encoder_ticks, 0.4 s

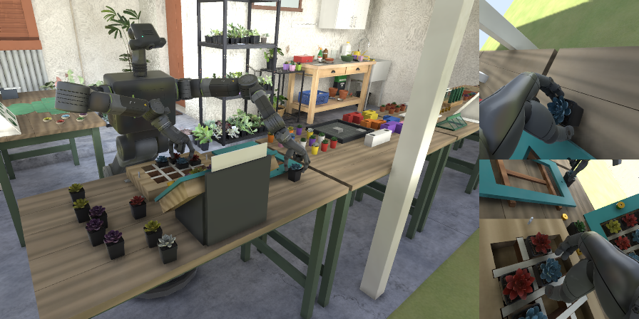R joints 112 24 -108 132 55 -58 78, 351 26 95, 0 0 -100, 73 68 0, 56, tips 14 12 125, 24 83 125, 6 83 125, -10 43 56, -22 42 51. L joints 106 41 -121 66 68 -64 86, 655 412 54, 0 0 -100, -64 -77 0, 54, tips 15 -11 125, 24 -79 126, 6 -80 126, -10 -40 66, -21 -39 60. Torso joints 229. Base. Camera 1442 -512 627, -72 56 -41, 61 80 3
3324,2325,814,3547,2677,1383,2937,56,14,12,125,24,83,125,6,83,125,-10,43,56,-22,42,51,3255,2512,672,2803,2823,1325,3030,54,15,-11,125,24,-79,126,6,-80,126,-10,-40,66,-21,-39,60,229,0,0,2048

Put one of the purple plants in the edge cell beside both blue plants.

3396,2410,841,3532,2784,1321,2957,57,15,11,125,24,83,125,6,84,125,-10,39,62,-21,39,57,3255,2511,672,2802,2823,1325,3030,36,16,-25,123,24,-73,125,6,-73,124,-10,-40,62,-20,-40,56,229,0,0,2048
